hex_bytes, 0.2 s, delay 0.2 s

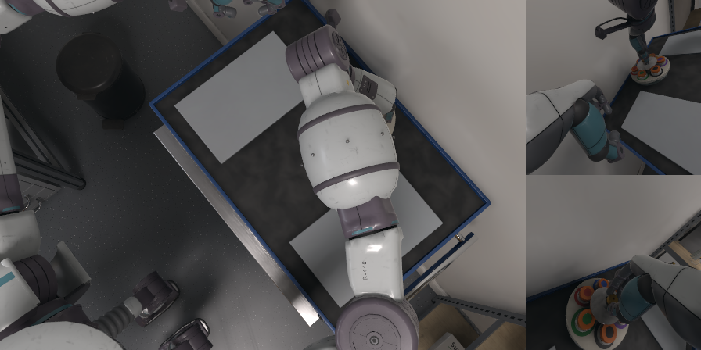R 208 938 302, 1 100 0, 95 -1 -32, 12, tips 17 41 152, 35 75 154, 9 74 153. L -33 887 492, 0 100 1, -100 0 -7, 25, tips 24 -27 133, 25 -90 135, 9 -54 93. Base. Camera 1042, 0 99 17, 100 0 0

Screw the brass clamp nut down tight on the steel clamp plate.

800800800800800800FEE80B7FF7F38007ED801800800800800800800800800800CA6800800800800800800800800800800800800
